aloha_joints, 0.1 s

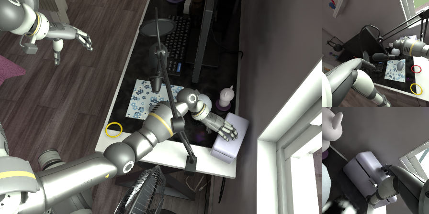R joints 71 -2 -18 42 144 80 -112, 797 -227 60, 2 -27 -96, 58 -78 23, 81, tips 12 15 106, 15 113 88, 1 115 90, -11 108 89, -25 90 85. L joints 120 38 -58 136 85 -115 91, 456 88 413, 0 0 -100, -100 0 0, 81, tips 13 10 103, 18 -89 104, 3 -90 105, -11 -90 102, -24 -88 86. Torso joints 192. Camera 382 -459 957, 29 42 -86, 83 -56 0
[2.090, 0.664, -1.008, 2.376, 1.490, -2.006, 1.592, 1.00, 0.013, 0.010, 0.103, 0.018, -0.089, 0.104, 0.003, -0.090, 0.105, -0.011, -0.090, 0.102, -0.024, -0.088, 0.086, 1.245, -0.027, -0.321, 0.735, 2.510, 1.402, -1.953, 1.00, 0.012, 0.015, 0.106, 0.015, 0.113, 0.088, 0.001, 0.115, 0.090, -0.011, 0.108, 0.089, -0.025, 0.090, 0.085, 0.192]

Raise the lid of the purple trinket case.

[2.102, 0.657, -1.004, 2.369, 1.496, -2.012, 1.592, 1.00, 0.013, 0.010, 0.103, 0.018, -0.089, 0.104, 0.003, -0.090, 0.105, -0.011, -0.090, 0.102, -0.024, -0.088, 0.086, 1.217, -0.007, -0.314, 0.771, 2.631, 1.432, -2.027, 1.00, 0.011, -0.030, 0.090, 0.018, 0.109, 0.090, 0.003, 0.110, 0.091, -0.011, 0.110, 0.088, -0.026, 0.105, 0.070, 0.190]
